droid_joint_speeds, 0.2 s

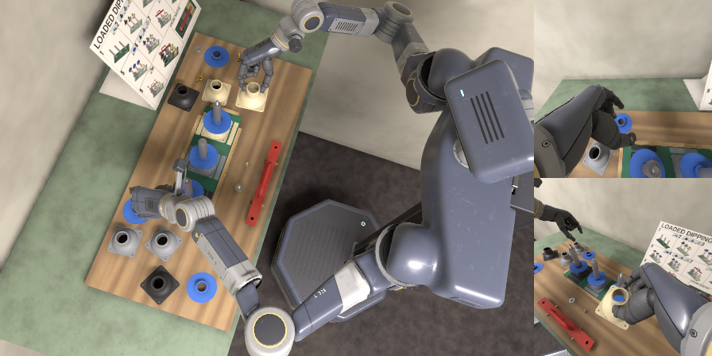R joints 62 68 -71 101 84 -67 26, 503 -165 258, -13 48 -87, 97 25 0, 19, tips 15 22 124, 16 70 125, 6 44 64, -10 41 57, -21 41 51. L joints 43 92 -104 80 64 -37 87, 659 174 203, 19 -46 -87, -93 -38 0, 35, tips 15 -12 124, 14 -81 125, 6 -43 74, -10 -40 66, -21 -39 59. Torso joints 673. Base. Camera 378 457 1343, 1 -34 -94, -95 -30 10

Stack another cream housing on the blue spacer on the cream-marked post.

[-0.70, 0.27, 0.06, -0.52, -0.34, 0.18, 0.58, 0.95, 0.000, 0.000, 0.000, 0.000, 0.000, 0.000, 0.000, 0.005, -0.007, -0.005, 0.004, -0.004, 0.000, 0.000, 0.000, 0.13, -0.20, -0.11, -0.47, 0.20, 0.31, -0.43, 0.63, 0.000, 0.000, 0.000, 0.000, 0.000, 0.000, 0.000, 0.000, 0.000, 0.000, 0.000, 0.000, 0.000, 0.000, 0.000, 0.004, 0.000, 0.000, 0.00]
